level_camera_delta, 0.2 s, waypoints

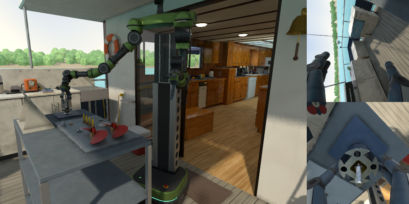R -783 319 1637, 0 100 1, 8 -1 100, 76, tips 0 -46 145, 12 47 146, -12 47 147. L 104 125 1078, -26 37 -89, 11 93 35, 126, tips 0 75 145, 12 -74 147, -12 -74 147. Base. Camera 456, 0 20 98, 100 0 0

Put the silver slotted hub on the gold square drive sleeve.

R501505500500500500485t500528495i500476497m500476497 L500500500500500500500i500500500m500500500 B500500500
